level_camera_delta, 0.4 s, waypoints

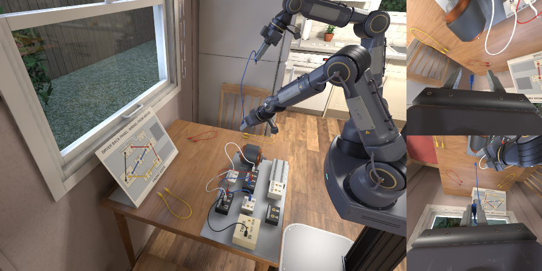R 237 278 1018, -45 89 3, -7 0 -100, 11. L 224 593 962, -31 80 52, -86 -1 -50, 60. Base. Camera 837, 1 56 83, 100 -2 0

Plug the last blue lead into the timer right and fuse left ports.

R500500500500500500489 L496500513506500504468 B500500500
